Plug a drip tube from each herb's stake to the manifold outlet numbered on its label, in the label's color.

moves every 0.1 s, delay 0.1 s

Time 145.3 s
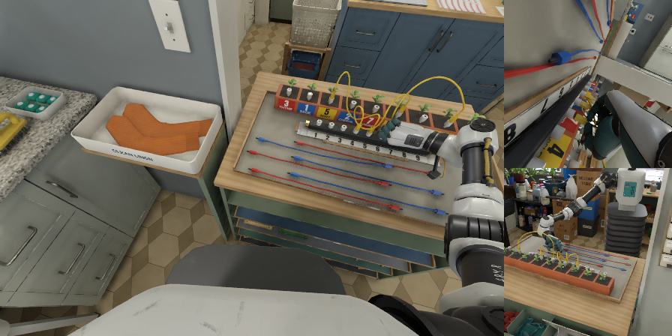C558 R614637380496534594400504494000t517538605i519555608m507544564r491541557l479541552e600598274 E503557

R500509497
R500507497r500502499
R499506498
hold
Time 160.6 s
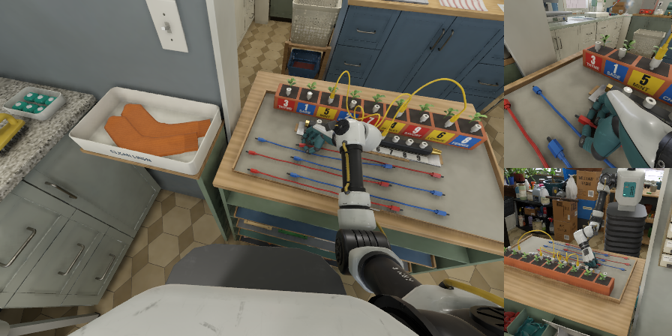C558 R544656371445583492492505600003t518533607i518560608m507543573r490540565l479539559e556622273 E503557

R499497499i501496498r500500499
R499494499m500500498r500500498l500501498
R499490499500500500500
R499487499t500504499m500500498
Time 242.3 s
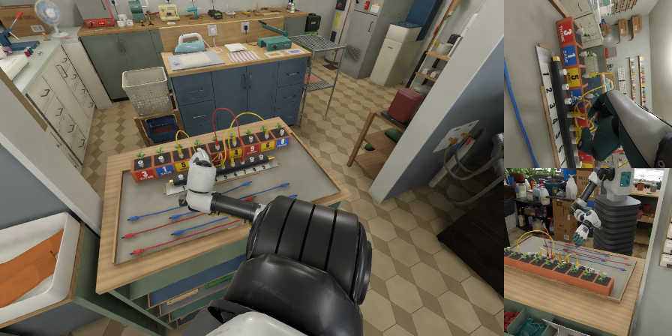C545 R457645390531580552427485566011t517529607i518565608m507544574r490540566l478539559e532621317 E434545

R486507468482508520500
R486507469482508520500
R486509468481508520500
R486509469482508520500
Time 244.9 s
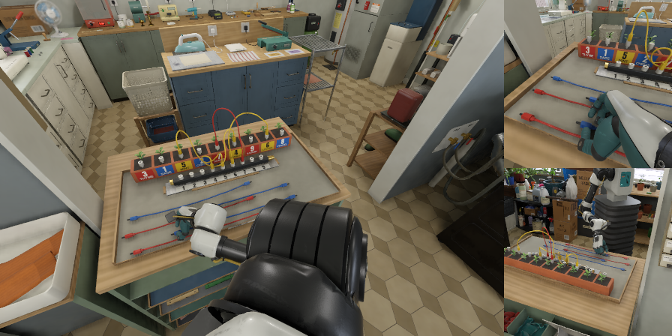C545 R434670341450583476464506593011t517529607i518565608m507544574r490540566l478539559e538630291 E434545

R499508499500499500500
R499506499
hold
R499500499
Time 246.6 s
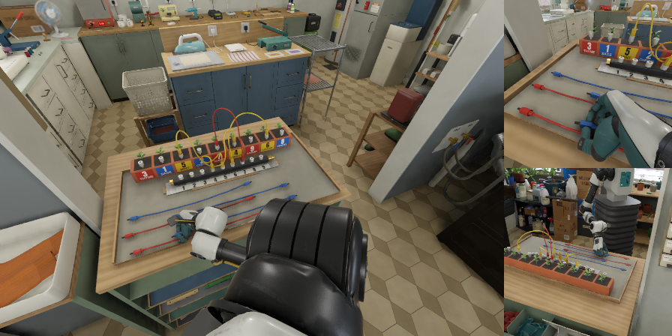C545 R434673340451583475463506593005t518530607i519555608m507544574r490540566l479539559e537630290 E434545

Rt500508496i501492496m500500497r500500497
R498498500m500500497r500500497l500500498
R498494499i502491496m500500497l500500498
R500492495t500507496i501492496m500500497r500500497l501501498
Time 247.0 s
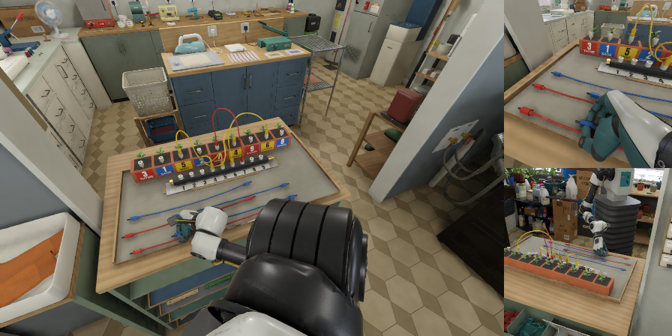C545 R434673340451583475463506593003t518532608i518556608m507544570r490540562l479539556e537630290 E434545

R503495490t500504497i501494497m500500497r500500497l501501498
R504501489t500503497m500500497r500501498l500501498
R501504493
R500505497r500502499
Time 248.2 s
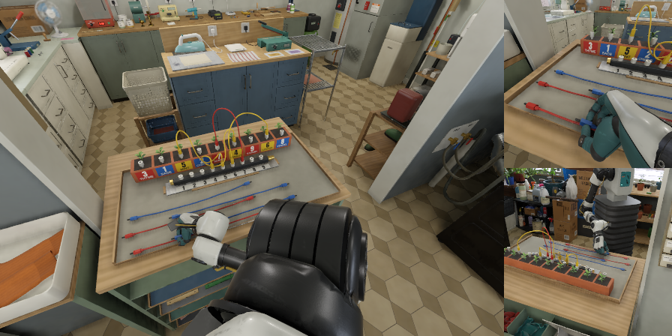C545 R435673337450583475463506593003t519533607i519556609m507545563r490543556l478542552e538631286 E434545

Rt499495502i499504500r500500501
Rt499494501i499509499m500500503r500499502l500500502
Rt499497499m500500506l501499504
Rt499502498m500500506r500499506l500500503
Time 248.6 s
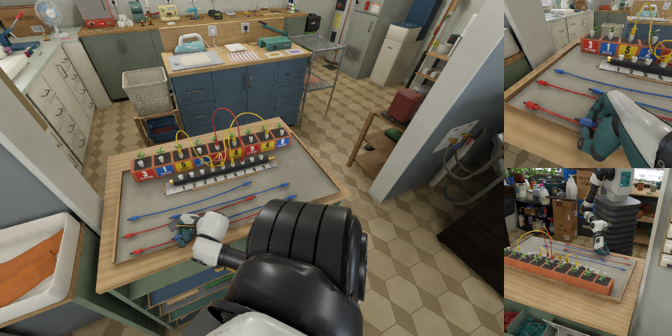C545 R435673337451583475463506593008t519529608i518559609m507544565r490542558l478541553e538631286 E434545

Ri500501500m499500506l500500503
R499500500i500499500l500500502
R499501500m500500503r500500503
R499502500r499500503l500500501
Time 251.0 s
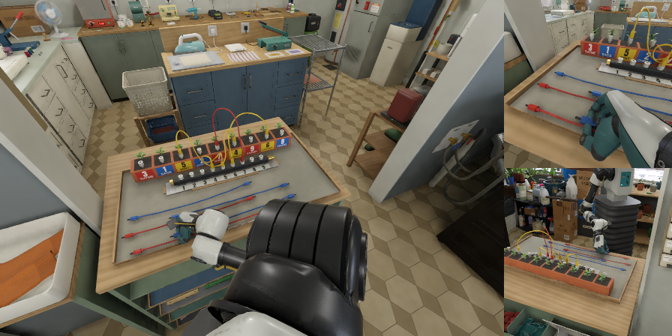C545 R435670337451583475463506593000t518535606i520557607m506544567r490540560l479540554e539630287 E434545

R499488499i499491495m500500497r500501497l500501498
R499491499
Rm500501498r500501498l500501499
R499498499
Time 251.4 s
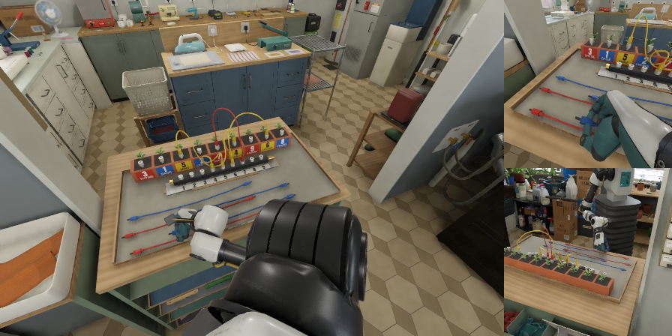C545 R435665337451583475463506593001t518535606i519557607m506544563r490541557l478541551e540630288 E434545

hold
hold
R497489502506496500500
R496479504512491501500
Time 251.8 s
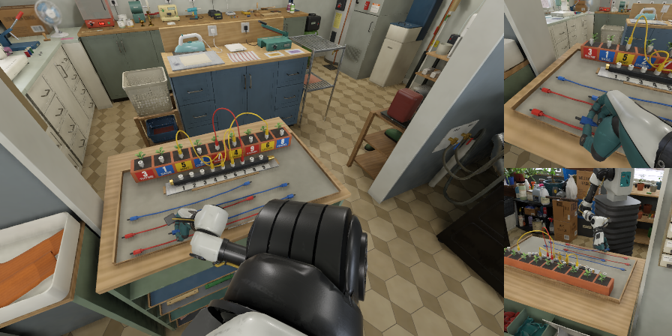C545 R435665337451583475463506593001t518535606i519557607m506545562r490542556l478542551e540630289 E434545

R495479507516488501500
R494485508519486501500
R493488509521484501500
R493489509522484501500t501511494i502490494r500501500
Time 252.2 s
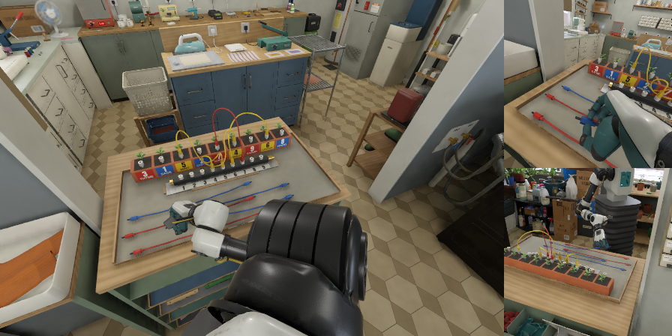C545 R433658340453587486448485584001t518535606i519557607m506545562r490542556l478542551e542628292 E434545

R493489508522484502500t501509495i502491495
R494490508521484502500t501512494i502489494
R494491508521484501500t502514492i503487492
R493490509521484501500t502516491i503485491
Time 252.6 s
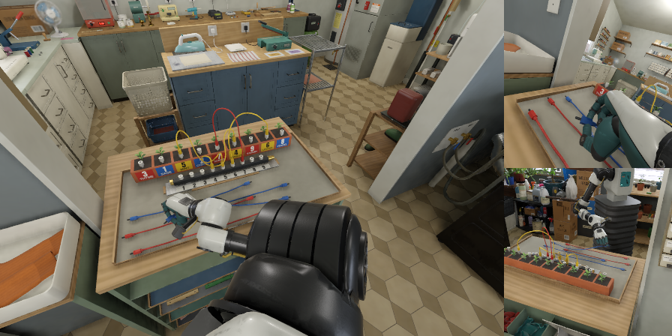C545 R431654345452588504430460559001t518535606i519557607m506545562r490543556l478542551e544626297 E434545

R493490509521484502500t503518489i504483489
R493490509521485502500t502514492i503487492r500501499
R492489511521485501500t502511495i502490495
R492488512519485501500t501509496i502492496
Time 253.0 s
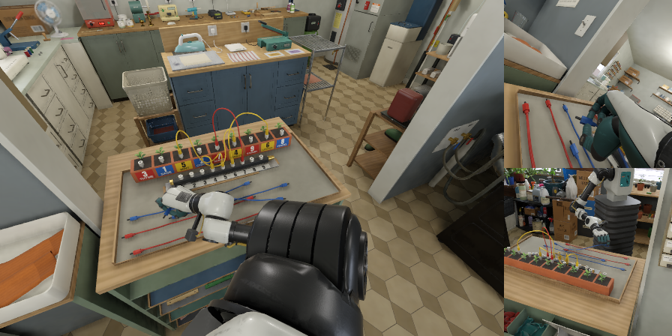C545 R428649350447583519421444526001t518535606i519557607m506545562r490543556l478542551e546622304 E434545

R494491507512491501500
R497496502i501491495
hold
hold
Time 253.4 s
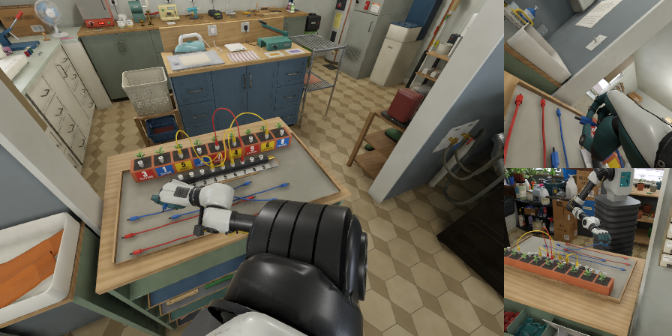C545 R426646353443578527420440504001t518535606i520557607m506545562r490544555l478542551e546619310 E434545

hold
hold
hold
B500496493
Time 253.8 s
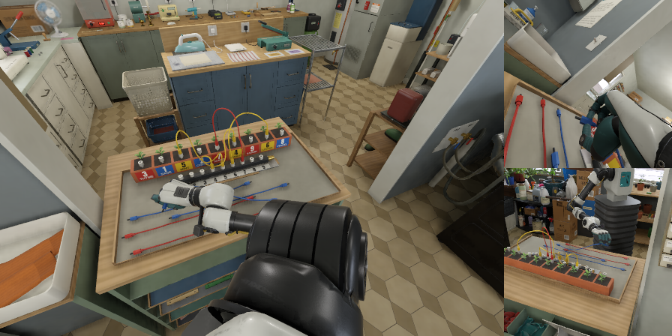C545 R426646353443578527420440504001t518535606i519557607m506545562r490544555l478542551e546619310 E434545

B499490479
B498482462
B497475449
B496470440
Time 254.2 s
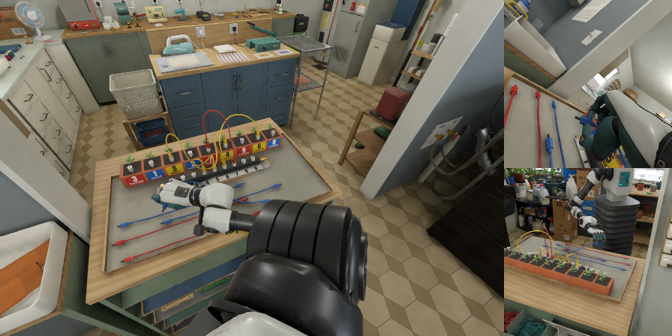C545 R426646354443578527420440504001t518535606i519557607m506545562r490544555l478542551e549619312 E434545

B495468433
B495467431
B496468433
B496471439
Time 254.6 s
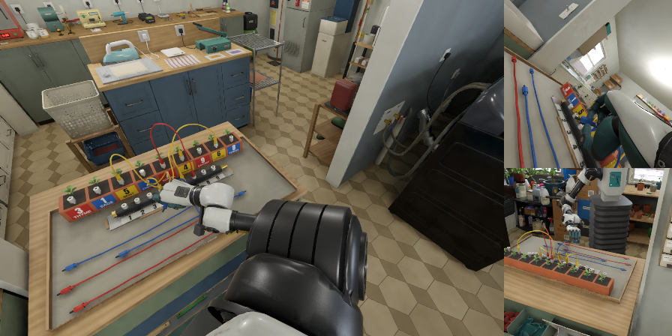C545 R426647353443578526420440504001t518535606i519557607m506545562r490544555l478542551e546619310 E434545

B497476449
B498482463
B499490479
hold
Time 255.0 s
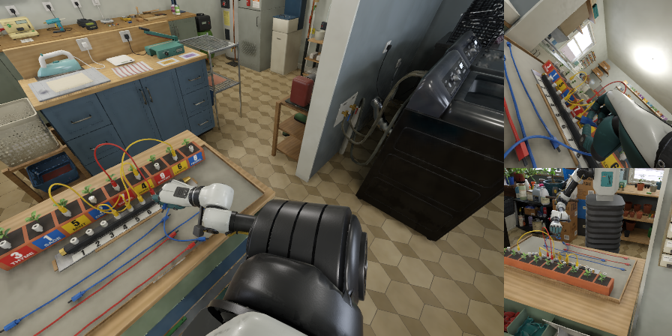C545 R425646353443578526420440504001t518535606i519557607m506545562r490544555l478542551e545619309 E434545

hold
hold
hold
hold
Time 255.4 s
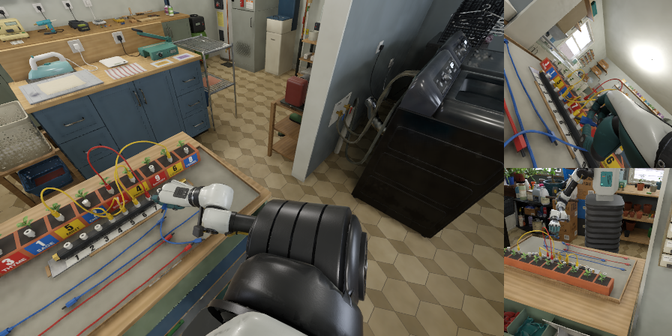C545 R426646353443578527420440504001t518535606i519557607m506545562r490544555l478542551e546619310 E434545

hold
hold
hold
hold
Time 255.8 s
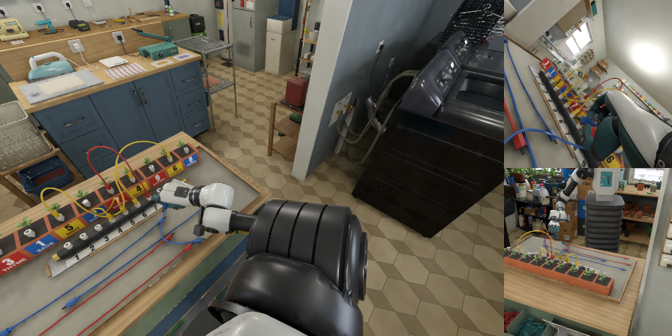C545 R426646353443578526420440504001t518535606i519557607m506545562r490544555l478542551e546619310 E434545

hold
hold
R499498500e502500505
Re503502508
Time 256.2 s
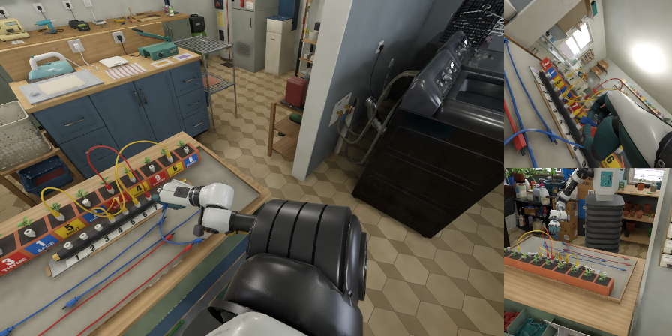C545 R426646353443578527420440504001t518535606i519557607m506545562r490544555l478542551e546619310 E434545

Re504505510
R499498499e505505513
Re506505515
Re506504516
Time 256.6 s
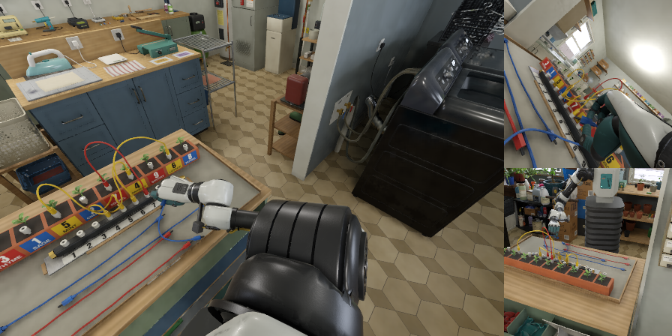C545 R426642353443578527420440504001t518535606i519557607m506545562r490544555l478542551e547617313 E434545

Re505502517
Re504501515
R498499499e503500512
Re502499508
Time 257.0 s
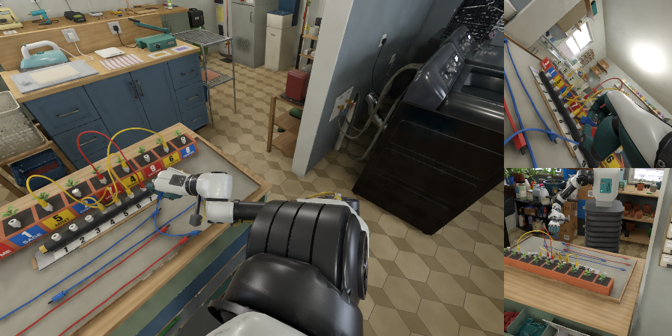C545 R428633353443578526420440504001t518535606i519557607m506545562r490544555l478542551e551610319 E434545

hold
hold
hold
hold
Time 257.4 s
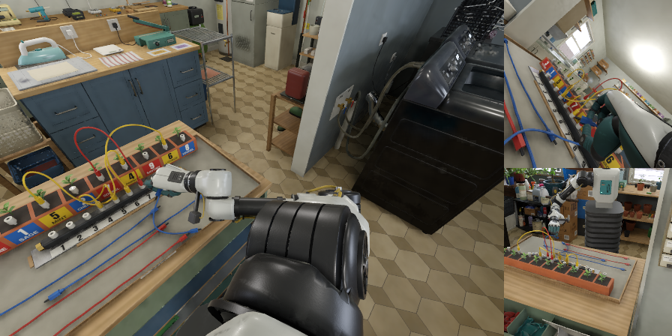C545 R428631353443578527420440504001t518535606i519557607m506545562r490544555l478542551e552608321 E434545

hold
E510500
E535500
E569500
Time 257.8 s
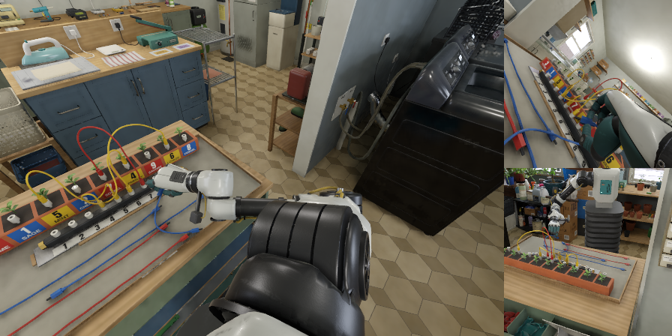C545 R431631354444578528420440506001t518535606i519557607m506545562r490544555l478542551e554608320 E435545

E602500
E625500
E634500
E629500
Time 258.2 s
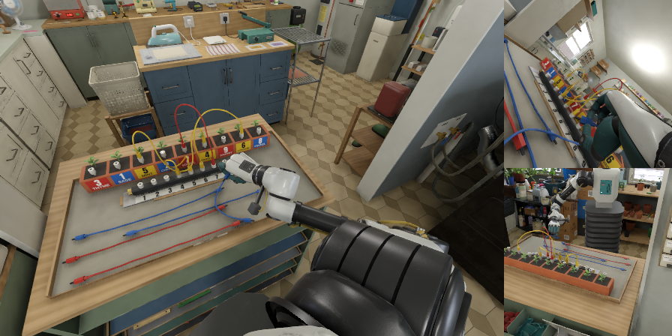C546 R489631371461578549430440539001t518535606i519557607m506545562r490544555l478542551e586608288 E460545

E609500
E577500
hold
hold
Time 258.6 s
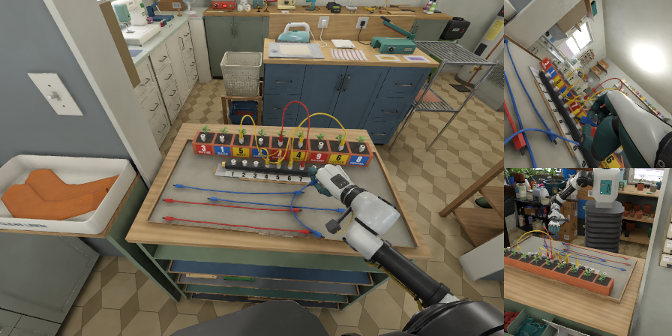C546 R548631362485578561452440565001t518535606i519557607m506545562r490544555l478542551e602608247 E484545

hold
hold
hold
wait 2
R504503505500499495500
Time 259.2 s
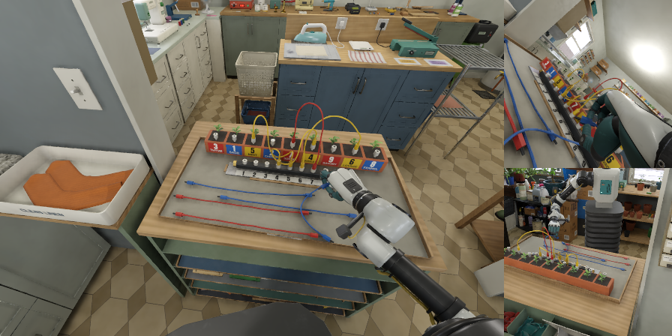C546 R557631359489578562457440567001t518535606i519557607m506545562r490544555l478542551e603608240 E488545

R509506510500498490500
R508504512500497489500
R505500512501495489500
R502498511502494490500
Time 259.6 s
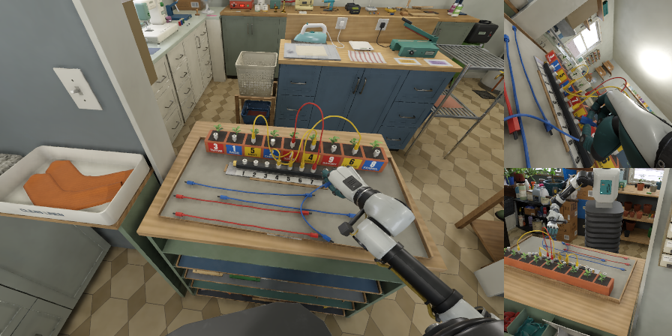C546 R560633362496579561448446566001t518535606i519557607m506545562r490544555l478542551e603608243 E488545

R500498509502494490500
R499498507502493490500
R498499507501492490500
R498498507501491490500
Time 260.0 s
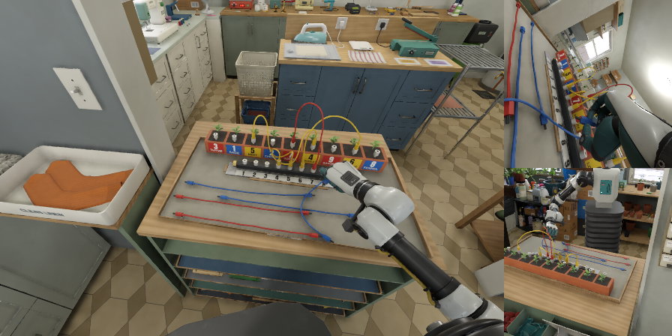C546 R561633367502577564433454558001t518535606i519557607m506545562r490544555l478542551e603607247 E488545

R497498506502491490500
R495498505502490491500
R494499504502489491500
R494498504503489491500t502511495i502490494
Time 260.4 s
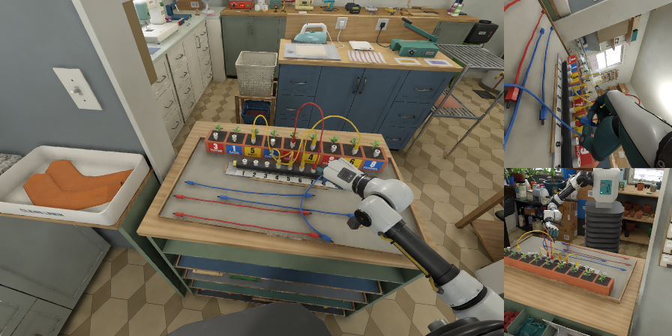C546 R560633369503575566419463546001t518535606i519557607m506545562r490544555l478542551e604606251 E488545

R494499503503490492500t501509495i501491494
R495499503503489492500
R495499503503488492500
R494498503504488492500i502491495
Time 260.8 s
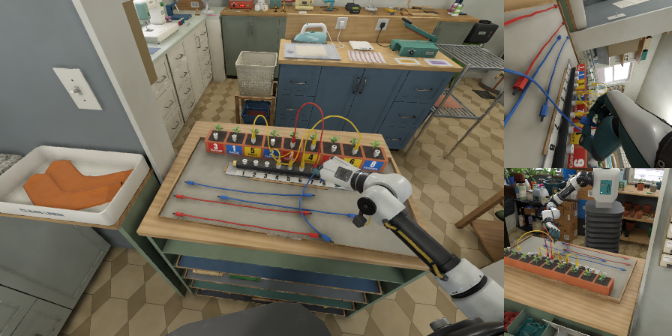C546 R558633371501571570409472530001t518534606i519557607m506545562r490544555l478542551e604605255 E488545

R494498503504488493500
R495499503504488494500
R496498503505488494500
R497498503506489495500
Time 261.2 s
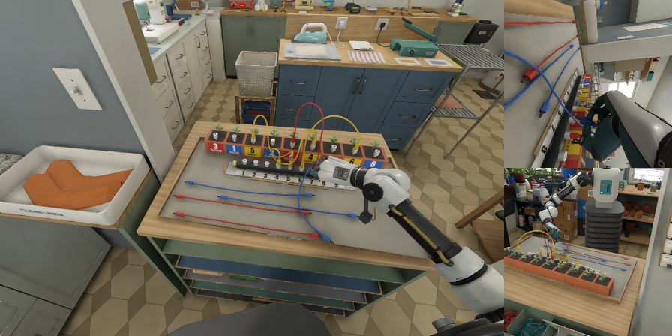C546 R556633372496568573403479514001t518534606i519557607m506545562r490544555l478542551e605603259 E488545

R499498503506489496500
R500499503506489497500
R500499504507490497500
R502498504507491498500
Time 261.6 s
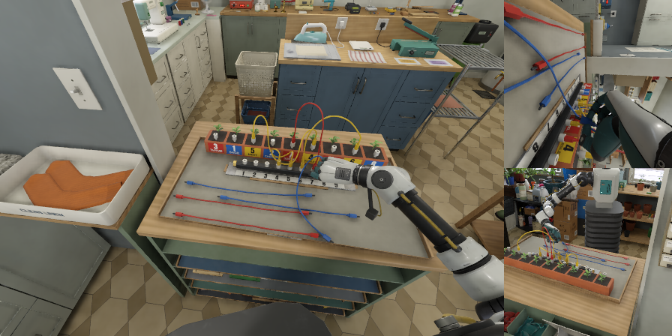C546 R556633374486560579401485493001t518534606i519557607m506545562r490544555l478542551e606601262 E488545

R503498504507491498500
R505498504509492499500
R506499504510493500500
R507499504509494500500
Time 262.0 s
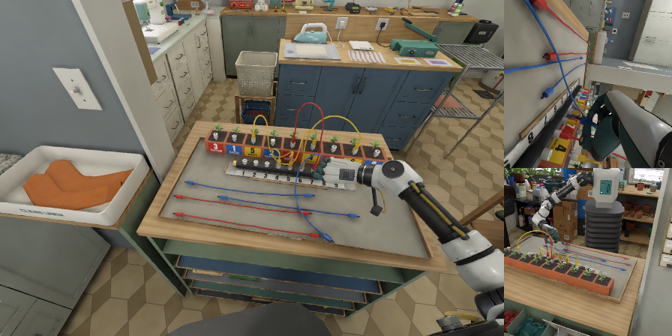C546 R557632376477550583403489479001t518534606i519557607m506545562r490544555l478542551e606599265 E488545

R508500504509495500500
R514505510508498500500
R520510516507500501500
R515511520505501501500
